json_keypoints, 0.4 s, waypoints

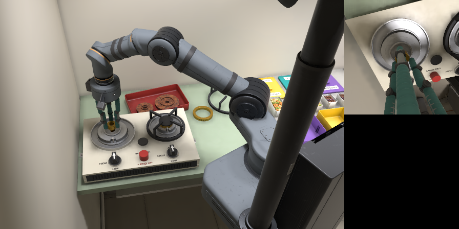R 595 258 123, 0 0 -100, 13 -99 0, 34. Base. Camera -287 565 987, 62 -41 -67, -54 -84 1
{"arm": {"points": [595.5, 258.2, 243.1, 591.9, 285.4, 123.1, 599.1, 231.5, 123.0]}, "base": [0.0, 0.0, 0.000]}

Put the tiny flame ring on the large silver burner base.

{"arm": {"points": [595.9, 257.6, 236.7, 594.6, 268.1, 116.7, 597.3, 248.3, 116.6]}, "base": [0.0, -0.1, 0.000]}
